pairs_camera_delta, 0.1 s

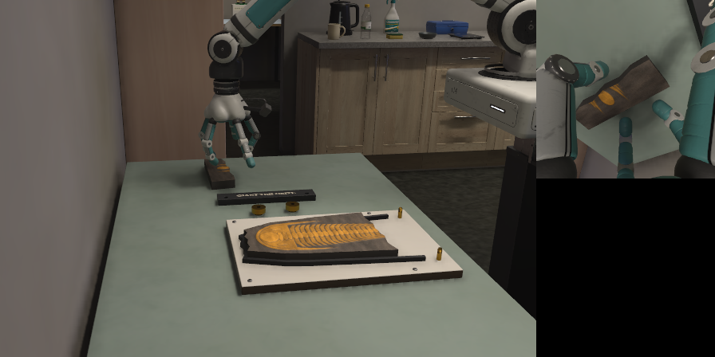R -94 -56 1374, 0 94 34, -98 7 -20, 69, tips 0 -43 147, 110 -35 132, 25 35 147, -25 34 147, -113 -37 129. Base. Camera 1332, 1 -94 -34

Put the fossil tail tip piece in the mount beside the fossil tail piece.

position x=-23 y=-3 z=+23 rotation rx=+0.2 ry=-0.1 rz=+0.3 grip=+1 thumb thumb_x=+0 thumb_y=+0 thumb_z=+0 index index_x=+4 index_y=-1 index_z=-4 middle middle_x=+0 middle_y=+0 middle_z=+0 ring ring_x=+0 ring_y=+0 ring_z=+0 little little_x=+0 little_y=+0 little_z=+0 | base forward=+0 left=+0 turn_left=+0.0
